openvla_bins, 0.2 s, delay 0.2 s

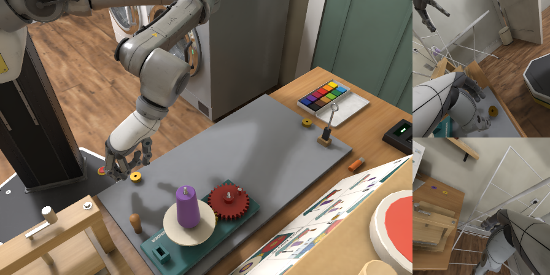R -481 69 461, 3 70 71, 27 68 -68, 104, tips 9 -10 133, 25 112 135, 7 113 135, -11 113 131. L -163 63 765, 4 71 71, 80 -44 40, 42, tips 14 -22 134, 25 -80 136, 7 -80 135, -11 -44 72. Camera 651, -3 -70 -71

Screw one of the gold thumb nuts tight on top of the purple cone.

128 128 128 128 128 128 255 128 128 128 128 128 128 128 128 128 128 128 128 128 128 129 128 128 128 104 128 128 128 128 128 128 128 128 128 128 128 128
